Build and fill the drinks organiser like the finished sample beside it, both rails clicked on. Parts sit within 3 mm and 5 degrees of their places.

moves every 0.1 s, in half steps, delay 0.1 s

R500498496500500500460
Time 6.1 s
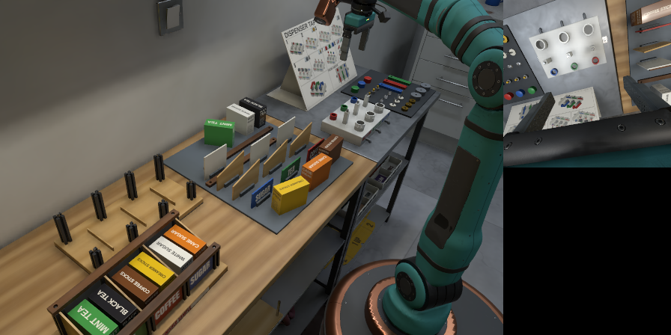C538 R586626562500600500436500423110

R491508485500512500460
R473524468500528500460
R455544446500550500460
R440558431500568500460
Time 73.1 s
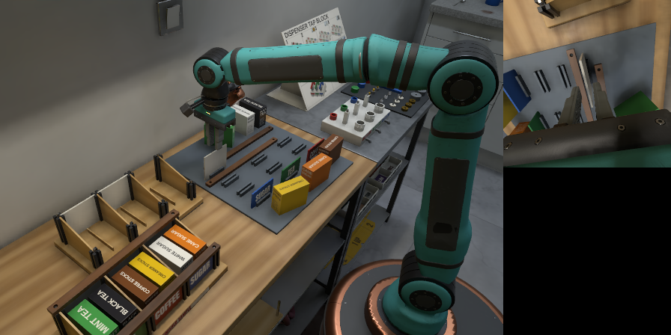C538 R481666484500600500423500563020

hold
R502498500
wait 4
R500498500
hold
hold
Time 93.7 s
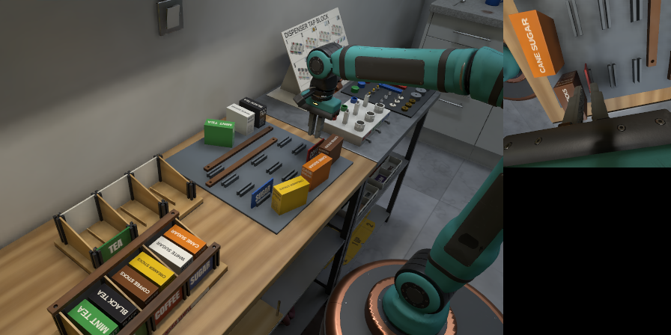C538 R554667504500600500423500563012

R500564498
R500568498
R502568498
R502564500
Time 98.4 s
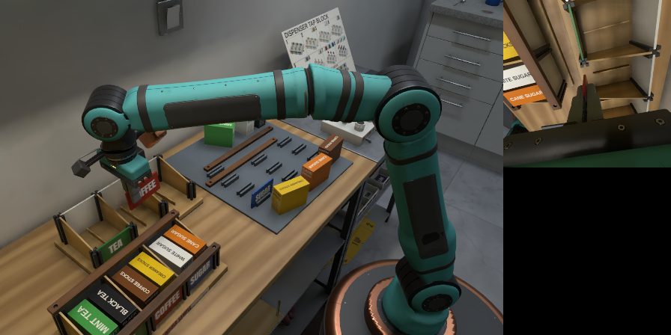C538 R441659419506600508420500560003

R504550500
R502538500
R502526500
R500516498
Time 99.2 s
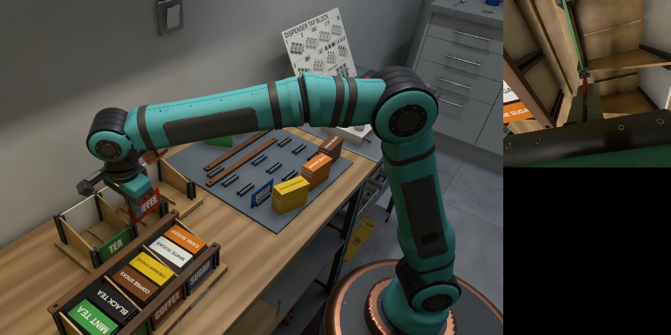C538 R441671419506600508420500560003

R504532502487500509500
R502548502
R504560500
R502550500
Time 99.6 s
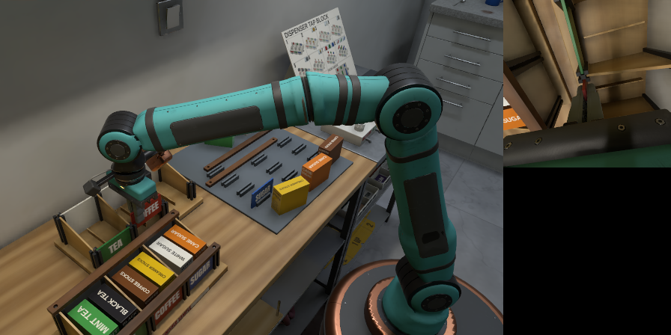C538 R441676419501600500420500560003

R502532500
R502510500
hold
hold
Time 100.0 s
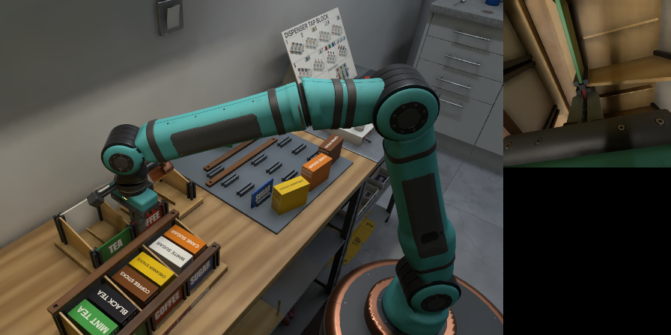C538 R441683419500600500420500560003

R502498500500500500510
R502498500500500500506
hold
hold
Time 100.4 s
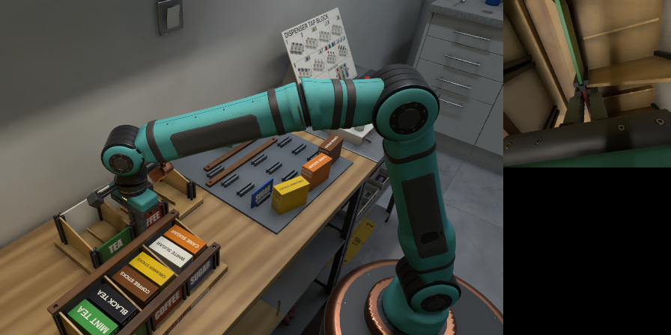C538 R441683419500600500420500560008

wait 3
R504466500
R508436501500500500512
R527404512
R555398527
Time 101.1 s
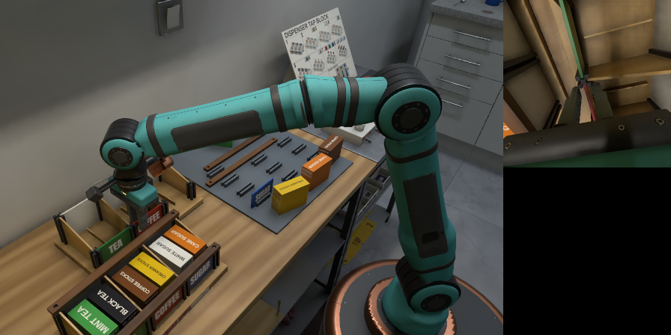C538 R442677419501600500420500560020

R592420548
R624452564500502500500
R643480574500504500500
R649494575
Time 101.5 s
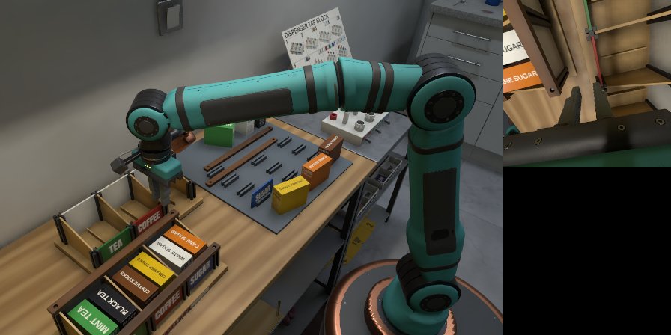C538 R457665427500600500420500561020

R649500577
R651502575500502500500
R651502575
R651500575500504500500
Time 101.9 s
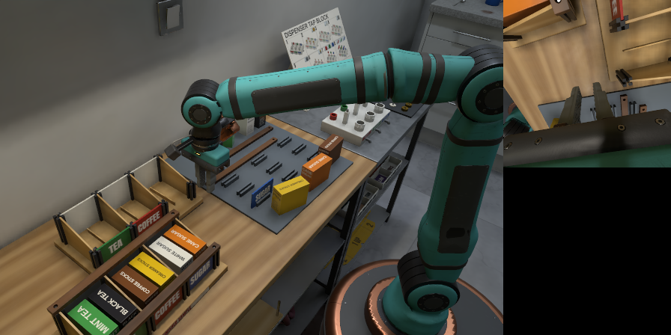C538 R483666440500600500421500562020

R647500576
R639500570
R615502558502502498500
R588500545
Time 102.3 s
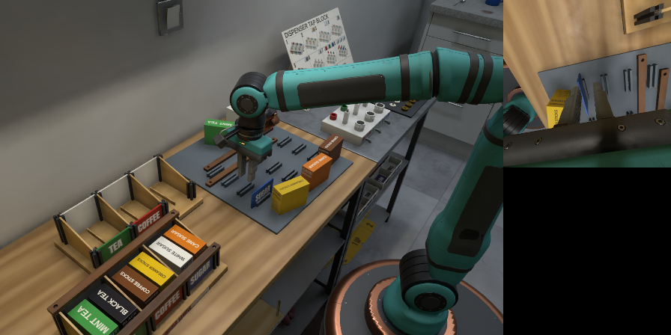C538 R507666452499600499422500563020

R553500528
hold
hold
hold
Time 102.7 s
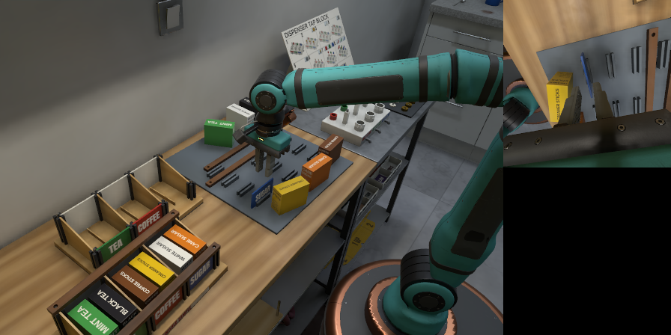C538 R515667457500600500423500563020

hold
R502520500
R502544500
R502564500
R502568500
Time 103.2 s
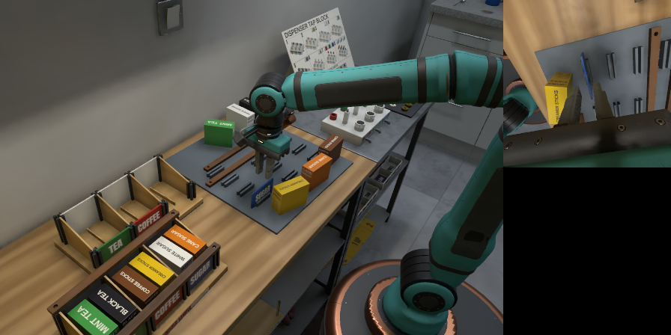C538 R516670457501600500423501563020

R504570500
R502566500
R502550500
R502528500
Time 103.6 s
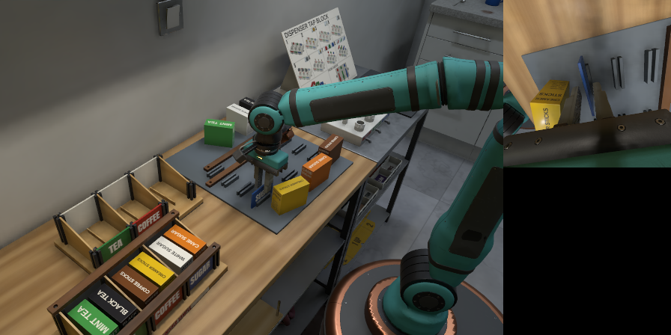C538 R516682457501600500423501563020

R502510500
hold
hold
R502498500500500502480
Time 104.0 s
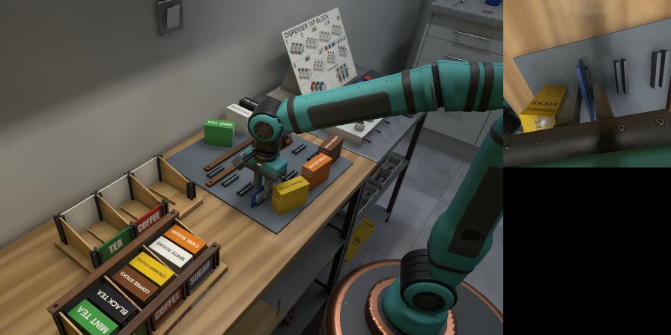C538 R516686457501600500423500563020

hold
hold
hold
hold
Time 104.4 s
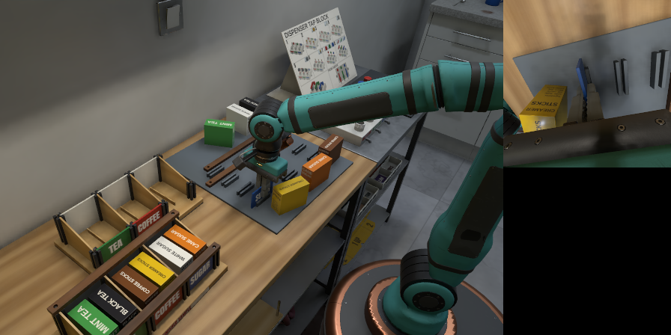C538 R516686457500600500423500563003

hold
R502468498
R494438497
R461412489502500498500
R422408481504500496500
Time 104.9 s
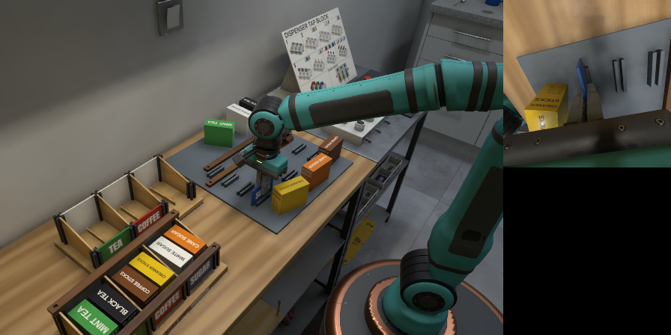C538 R515682457500600500423500563003

R381420472506498495500
R359436466506496495500
R348450463506496495500
R346456463506496495500
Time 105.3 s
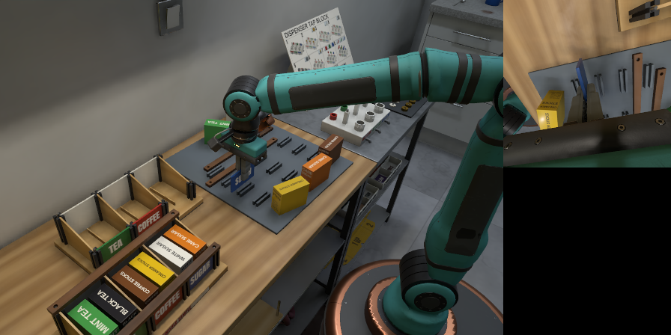C538 R498668453502600503422500563003

R348460463506496495500
R356462464
R381468470504498498500
R412474478
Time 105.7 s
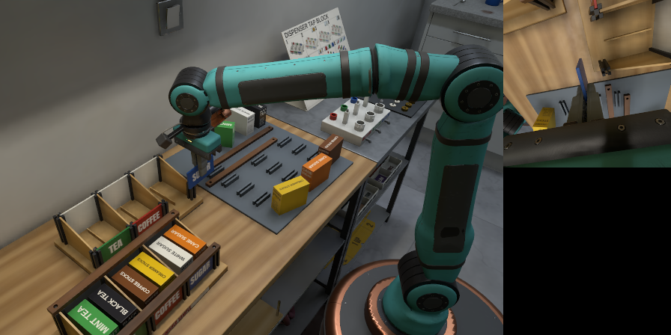C538 R472661447505600507421500561003

R449484488502498500500
hold
hold
hold
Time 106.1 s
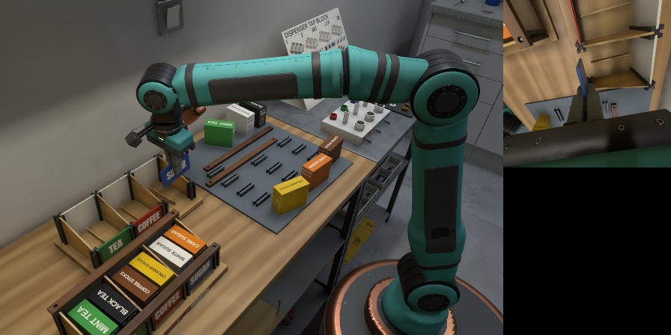C538 R460658444506599508420500560003

hold
R502518500
R500538498
R500552498
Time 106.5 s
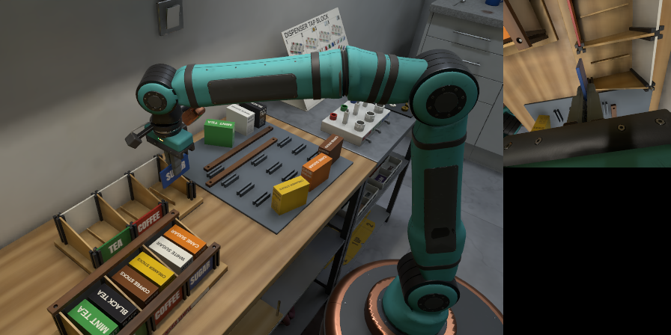C538 R460660444506599508420500560003

R502550500
R504538500
R504528500
R500516498
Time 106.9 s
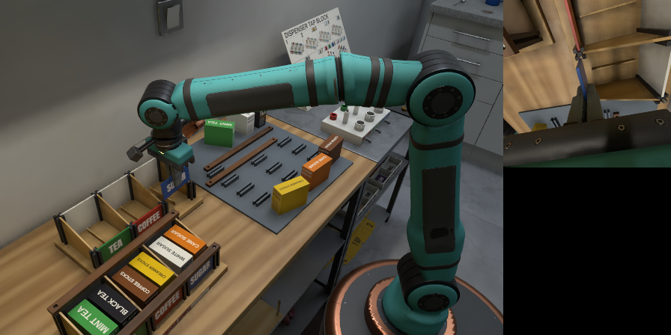C538 R460668444506599508420500560003

R500512498
R500510500494500505500
R502512500489500507500
R504522502487500509500
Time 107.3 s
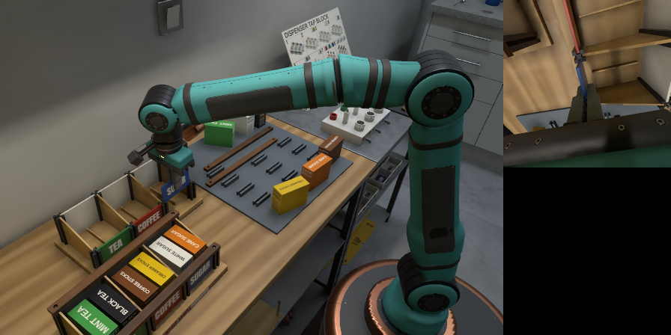C538 R460671444505600507420500560003

R504534502489500509500
R504552502
R504560500
R502550500
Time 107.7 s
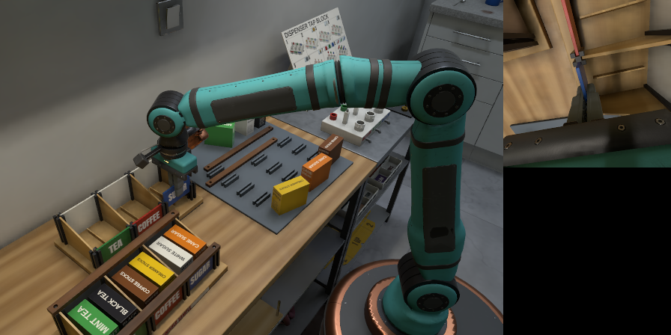C538 R460678444501600500420500560003

R502532500
hold
hold
hold
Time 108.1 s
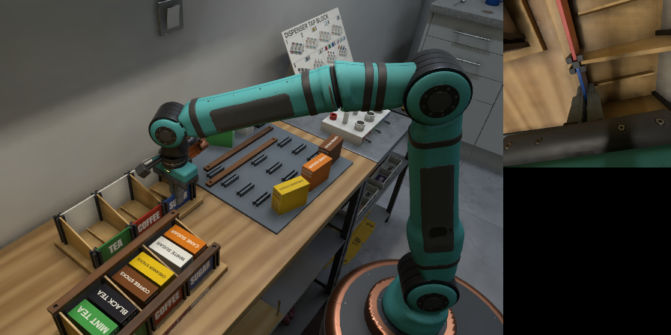C538 R460683444500600500420500560003

R502498500500500500510
R502498500500500500509
hold
hold
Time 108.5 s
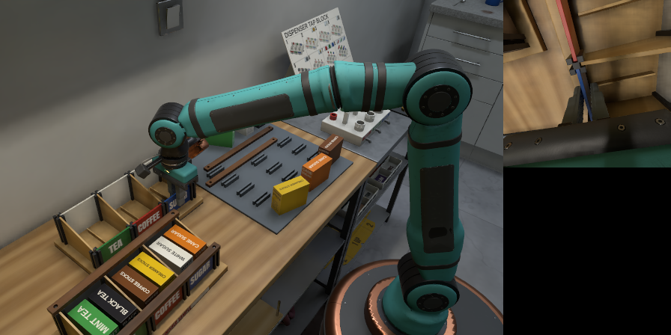C538 R460683444501600500420500560012

hold
hold
hold
R502472500
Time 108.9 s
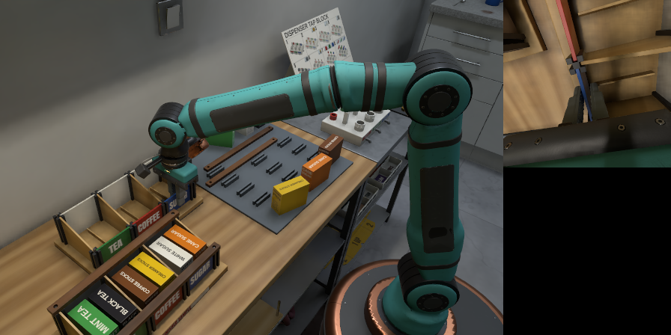C538 R460683444501600500420500560012

R504446504
R515418517
R529406538500502500524
R550418566
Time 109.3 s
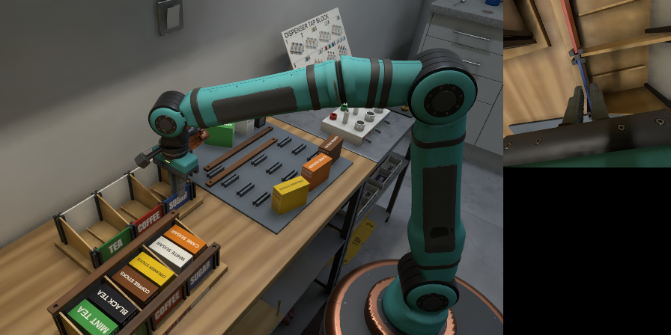C538 R461675446501600500420500560014

R568442592500504500500
R580472610500504500500
R586490615500504500500
R584500609500504500500
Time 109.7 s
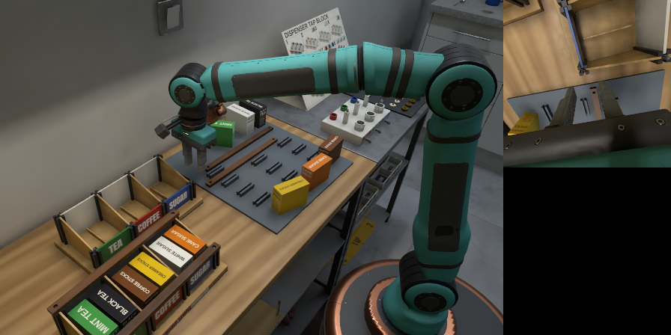C538 R472666461500600500421500562036

R577502602500504500500
R563502583502504500500
R548502564
R529500538
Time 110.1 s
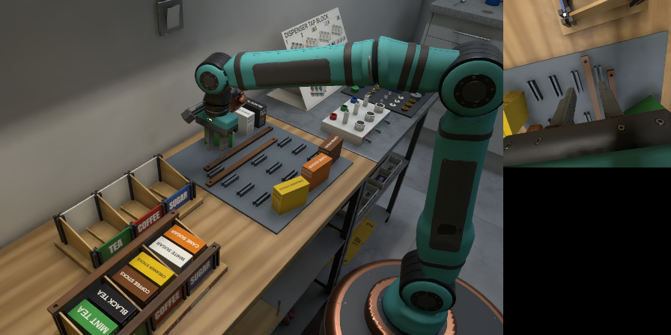C538 R484666478500600500423500564036

hold
hold
hold
R502498500
hold
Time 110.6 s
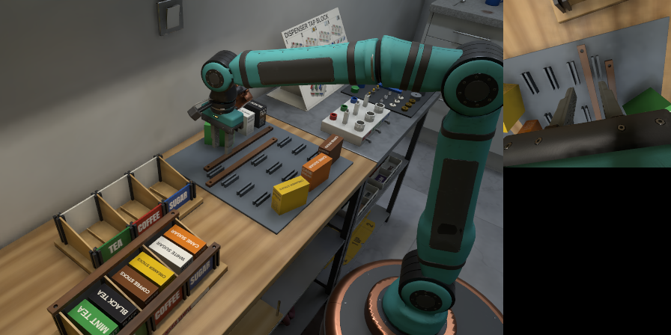C538 R487666481500600500423500564036

R511506509
R524520526
R542538549
R560556571
R567568579
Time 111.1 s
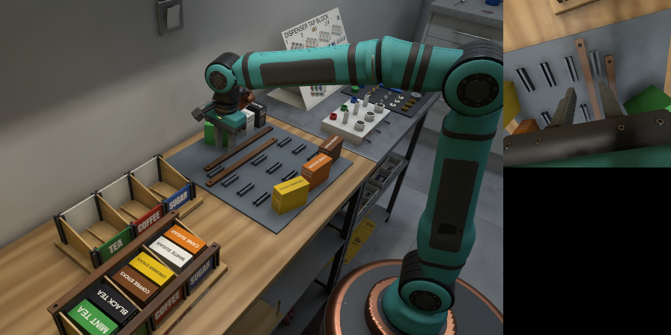C538 R489669483500600500423500564036

R562574573
R547576552500500500500
R527574530
R513560511
